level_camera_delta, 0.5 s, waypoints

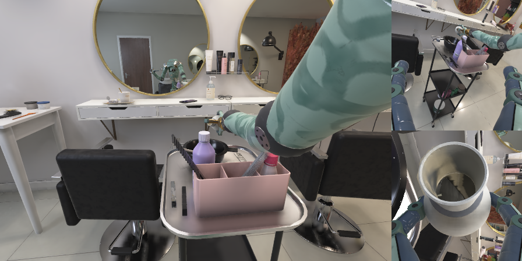R 84 188 655, -13 30 95, 1 -95 30, 49, tips 0 -30 96, 0 30 97. L -307 22 3, 45 7 89, 87 -27 -42, 83, tips 0 50 96, 0 -49 97. Camera 1154, 0 32 95, 100 0 0

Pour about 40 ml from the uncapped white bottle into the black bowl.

R499479493470494528485t500539481i500449464 L500500500500500500500
